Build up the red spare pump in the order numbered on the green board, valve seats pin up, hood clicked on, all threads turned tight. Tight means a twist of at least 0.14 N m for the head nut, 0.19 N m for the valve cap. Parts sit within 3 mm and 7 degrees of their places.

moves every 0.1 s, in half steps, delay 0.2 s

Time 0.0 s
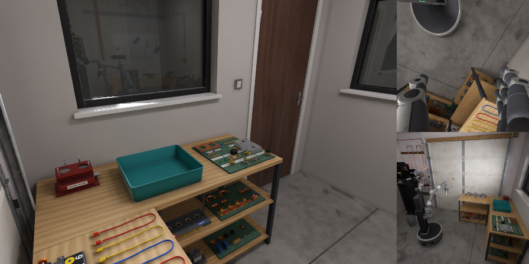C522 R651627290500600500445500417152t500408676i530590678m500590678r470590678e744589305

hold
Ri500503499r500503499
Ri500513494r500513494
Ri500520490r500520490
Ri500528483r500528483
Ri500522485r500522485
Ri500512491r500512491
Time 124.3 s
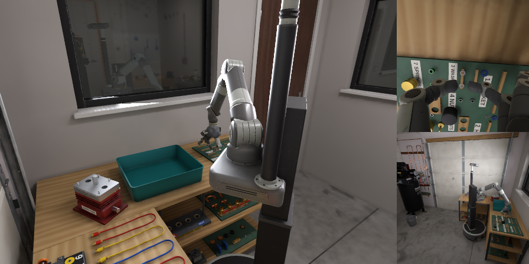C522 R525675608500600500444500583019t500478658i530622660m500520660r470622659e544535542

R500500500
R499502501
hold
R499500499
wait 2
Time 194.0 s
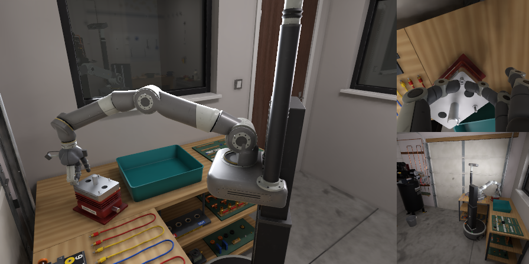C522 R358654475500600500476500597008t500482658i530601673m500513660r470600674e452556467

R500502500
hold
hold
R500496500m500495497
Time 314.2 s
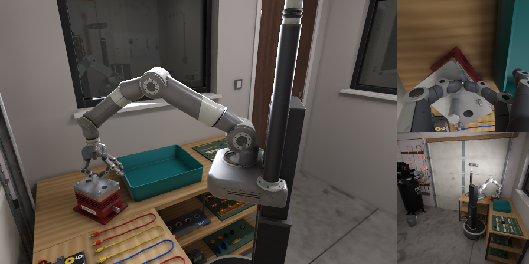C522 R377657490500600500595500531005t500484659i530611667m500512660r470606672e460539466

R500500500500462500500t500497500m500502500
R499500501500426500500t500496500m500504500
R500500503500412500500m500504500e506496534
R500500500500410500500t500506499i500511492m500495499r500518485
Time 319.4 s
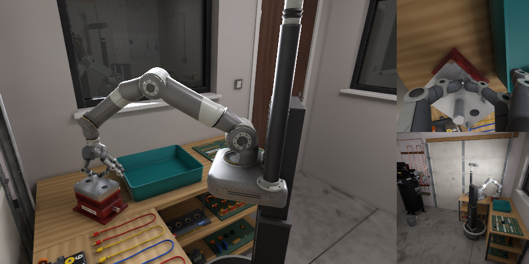C522 R377657490500600500599500516005t500484658i530609669m500513660r470610668e460540464

R500500500500428500500t500496500m500504500e505496530
R500500503500414500500t500497500
R500498503500410500500t500506500i500514488m500495500r500510492
R500500500500410500500t500506500m500495500
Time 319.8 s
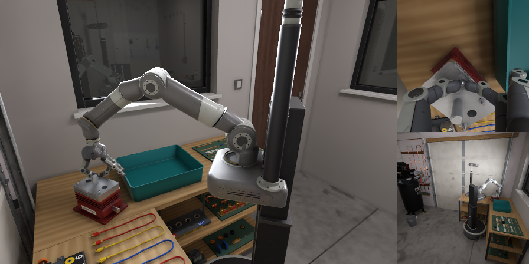C522 R377657490500600500592500538009t500482658i530610669m500514660r470615665e460539467

R500500500500418500500t500506500m500495500
R501500501500452500500t500502498m500497498
R501500501500492500500t500503497i500505496m500494496r500497502
R501502501500538500500t500506495i500499500m500491494r500493506
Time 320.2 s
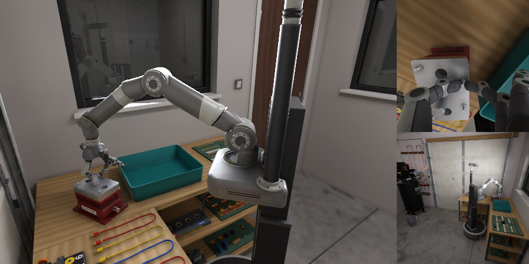C522 R377657490500600500548500588006t500484659i530618663m500513661r470624658e461539472

R501500499500574500500i500495504m500490494r500493506
R501500499500588500500i500492506r500492506
R501500499500590500500i500492506r500492506
R501500499500590500500i500492505r500492506e496502480
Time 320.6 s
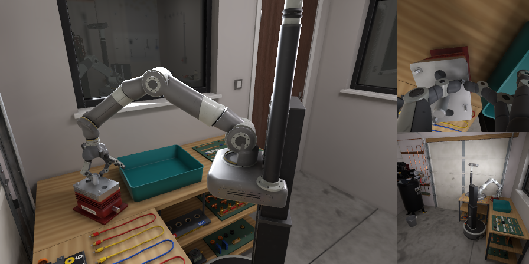C522 R377657490500600500567500575005t500484659i530618663m500513660r470619662e461539470

R500500500500582500500i500492505r500492505
R500500500500550500500i500493505r500492505
R500500500i500492504r500492505
R500500500500502500500i500496502r500492505
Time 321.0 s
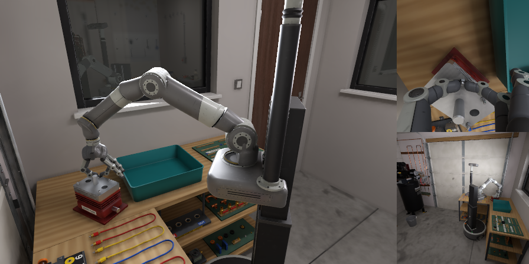C522 R377657490500600500599500516007t500483659i530608670m500513661r470610669e460539465

Ri500500499r500494503
Rt500506497i500499500m500492496r500498501
R500500500500498500500t500502499i500499501m500497499r500502499
R500500500500490500500t500499500i500499501m500501500r500504498
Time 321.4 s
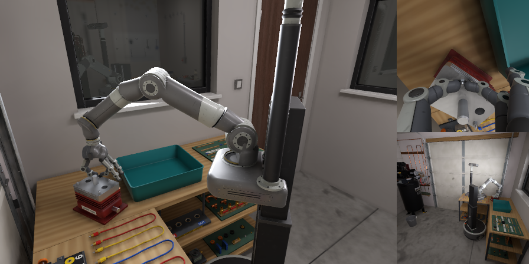C522 R377657490500600500600500509007t500483659i530602673m500513661r470600674e460539464

R500500500500460500500t500498500m500502500
R500500500500428500500t500496500m500504500r500502499
R500500500500414500500t500497500i500505497m500504500r500506496
R500500503500412500500t500506499i500523483m500494499r500522484
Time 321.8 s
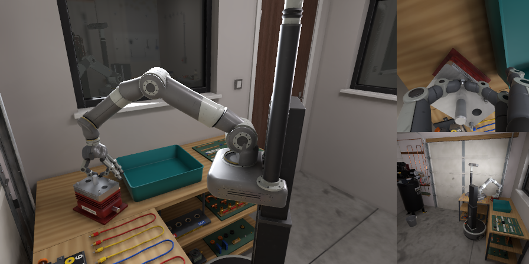C522 R377657490500600500597500523008t500483659i530601674m500514661r470602673e460539466

R499500501500412500500m500494499
R500498500500418500500
R501500501500450500500t500501499m500498499
R501500501500492500500t500503497i500500501m500494496r500500499
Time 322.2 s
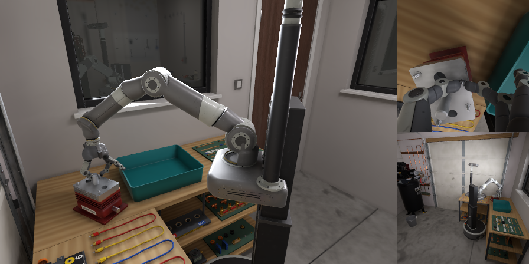C522 R377657490500600500561500579007t500483659i530618662m500514661r470620661e461539471

R501500501500538500500t500505496i500495504m500491495r500495504
R500500500500574500500t500507495i500493506m500489494r500493506
R500500500500588500500i500492506r500492506e496502480
R501500499500590500500i500492506r500492506
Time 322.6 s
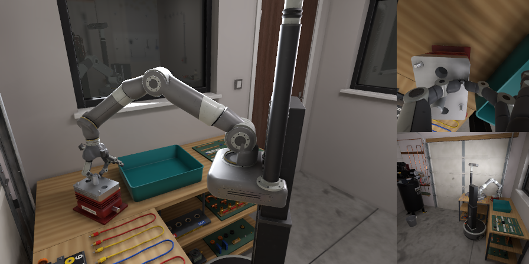C522 R377657490500600500553500585007t500483659i530622659m500513661r470622659e461539472

R501500499500590500500i500492506r500492506
R501500499500582500500i500492505r500492505
R500500500500550500500i500492505r500492505
R500500500500516500500i500492505r500492505
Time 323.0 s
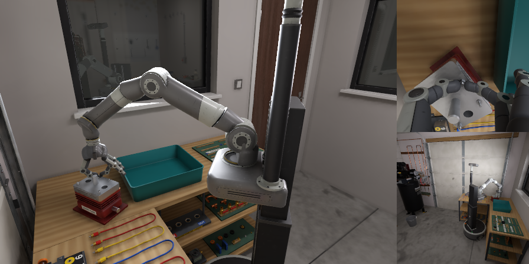C522 R377657490500600500595500531006t500483658i530613666m500513661r470613666e460539466

R500500500500502500500t500507496i500492505r500492505
Ri500492504r500492505
Rt500505497i500495502m500492495r500496502
R500500500500498500500t500502499i500502499m500497499r500502499
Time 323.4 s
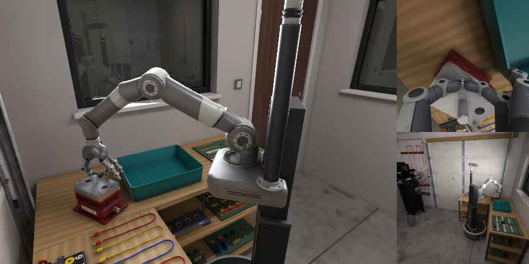C522 R377657490500600500600500509007t500483659i530603672m500513661r470603672e460540464

R500500500500490500500t500499500i500506497m500501500r500505497
R500500500500460500500t500497500m500502500
R500500503500428500500t500496500m500504500
R500500503500414500500t500498500i500507496m500504500r500507496
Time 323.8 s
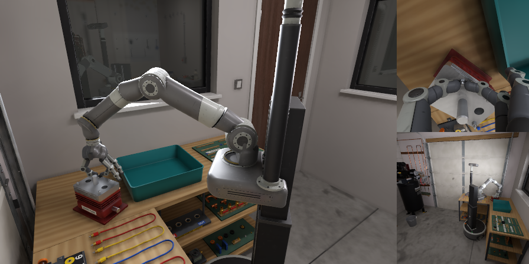C522 R377657490500600500599500512007t500483659i530602673m500513661r470602673e460540464

R500500500500412500500t500506499i500521485m500494499r500521485
R499500499500412500500m500494499
R500500500500418500500e507498532
R501500501500450500500t500504498i500504497m500493496r500504496
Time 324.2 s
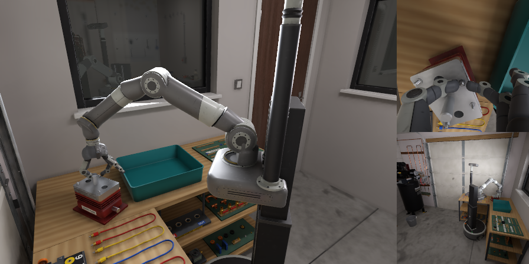C522 R377657490500600500574500568011t500481658i530611667m500516661r470612668e461539469

Rt500512491i500496504m500479486r500498502
Rt500521485i500493506m500468475r500494505
Rt500523483i500491507m500464471r500493506
Rt500524482i500492506m500463470r500492506
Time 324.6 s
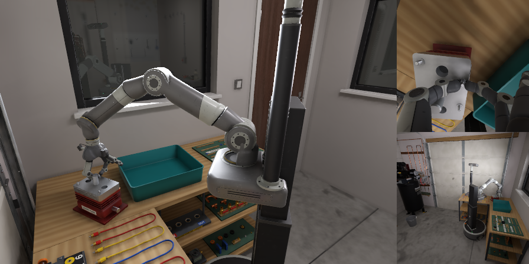C522 R377657490500600501541499591007t500483659i530622659m500514661r470623659e461539473

Ri500492506r500492506
Ri500492505r500492506
Ri500492505r500492505
R500500500500506500500i500492505r500492505
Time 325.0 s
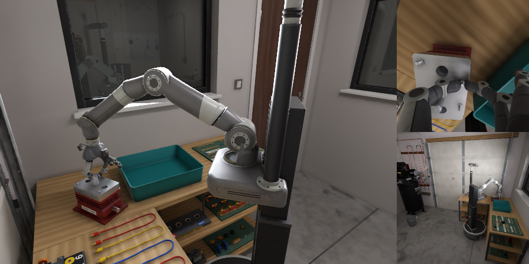C522 R377657490500600500542500591006t500483659i530613666m500513661r470614665e461539473

R500500500500538500500i500492505
R500502500500574500500i500493504r500493504
R500502500500588500500
R500500500500590500500
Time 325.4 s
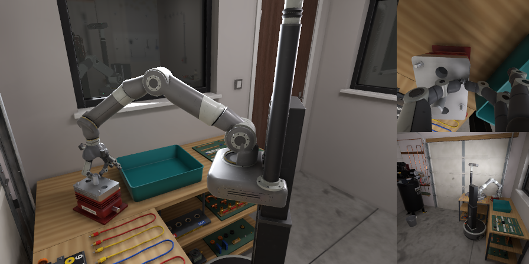C522 R377657490500600500553500585006t500483659i530603673m500513661r470605671e461539472

R501500499500590500500i500498500r500497501
R501500499500584500500
R499500499501550499500i500498501r500497501
R499500499501516499500i500497501m500465471r500496501
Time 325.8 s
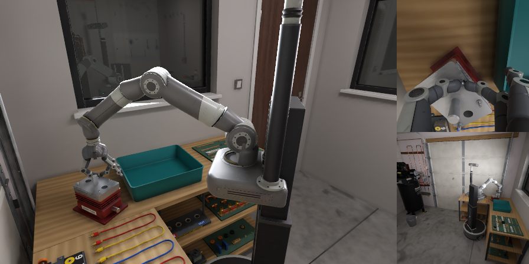C522 R377657490500600500595500531006t500483659i530598675m500513661r470600674e460539466

hold
hold
Rt500519487m500472480
Rt500507496i500501500m500489494r500501500
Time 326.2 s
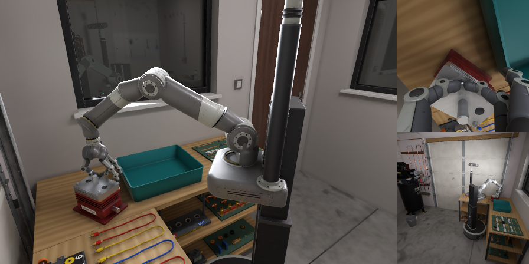C522 R377657490500600500600500509005t500484659i530594676m500512661r470594676e460539464

Rt500499500m500501500
Rt500498500m500502500
Rt500496500m500504500
Rt500495500m500505500
Rt500497500i500514492r500514492
Rt500499499i500519489m500502499r500520489
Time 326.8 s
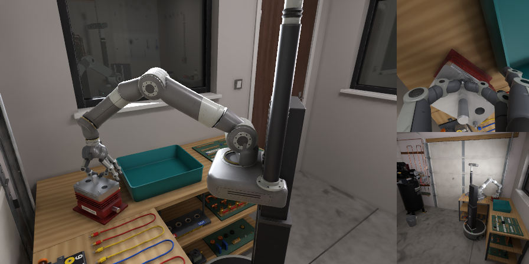C522 R377657490500600500600500509008t500482659i530596676m500514661r470596676e459540463

R501500501500494500500t500501499i500520488r500520488
R501500501500460500500i500516488r500516489
R500500503500426500500i500511492r500510492e507496532
R500500503500412500500i500507494r500507494
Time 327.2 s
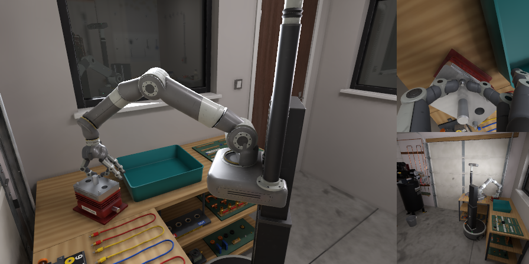C522 R377657490500600500599500511014t500480658i530613666m500517660r470614666e459540464

R499500501500408500500t500504500i500504496m500496500
R500500500500410500500t500505500m500495500r500502498
R500500500499416499500t500505500m500495500
R500500500499448499500t500501500m500495500
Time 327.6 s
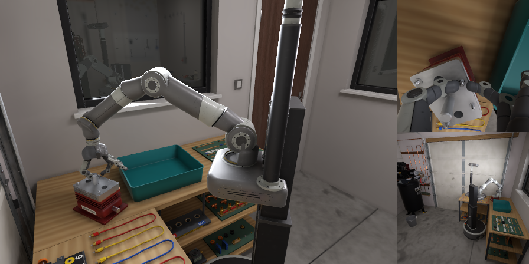C522 R377657490500600501573500568012t500481658i530623658m500517660r470624658e461539470

Ri500501500m500499500
Rt500508495i500499501m500487492r500497503
Rt500517488i500495505m500475481r500493506
Rt500523483i500493506m500466472r500493506
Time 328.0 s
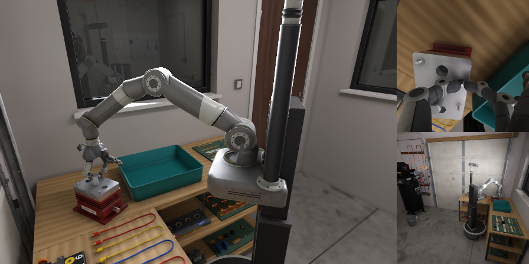C522 R377657490500600500540499592005t500483659i530625656m500512661r470625657e461539473

Ri500492506r500492506
Rt500524483i500492506m500464471r500492506
Ri500492506r500492506
R501500501500506500500i500492505r500492505
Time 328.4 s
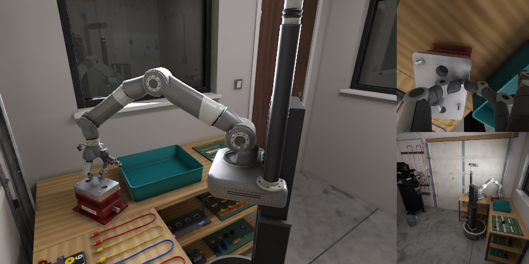C522 R377657490500600500540500591005t500484658i530618662m500513661r470617663e461539473

R501500501500542500500i500492505r500492505
R501500499500580500500i500492505r500492505
R501500499501598501500i500492505r500492505
R501500499500594500500i500492505m500464470
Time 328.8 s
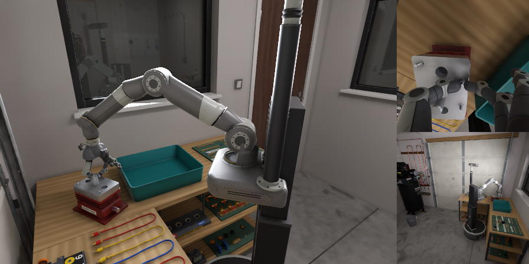C522 R377657490500600500553500585005t500484659i530608669m500512661r470607670e461539472

R500500500500558500500i500492504
hold
hold
Rt500525481i500497501
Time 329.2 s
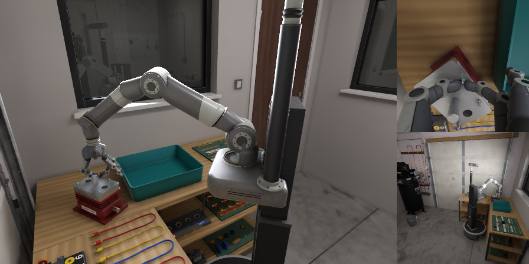C522 R377657490500600500592500539006t500484659i530599674m500513661r470600675e460539466

Rt500519486i500499501m500470478
Rt500507496i500501500m500488494
Rt500499500m500501500
Rt500498500m500502500
Rt500496500m500504500
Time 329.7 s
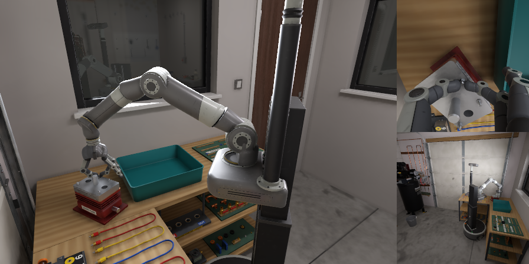C522 R377657490500600500592500539006t500483660i530596676m500513661r470600675e460539466

Rt500495500i500503498m500506500r500503498
R501500499t500497499i500515491m500504499r500513492
Rt500500499i500517490m500501499r500519487
R500500500500496500500t500507499i500524483m500494499r500521484
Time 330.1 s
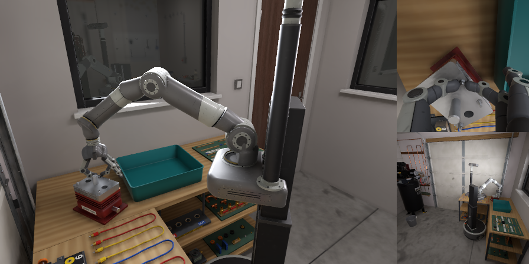C522 R377657490500600500592500538012t500480660i530597676m500516661r470600675e460539466

R500500500500470500500t500507499e502500517
R500500500500448500500m500494499
R500498503500462500500t500500499i500504497m500495500
Rt500504497i500500501m500493496r500500501
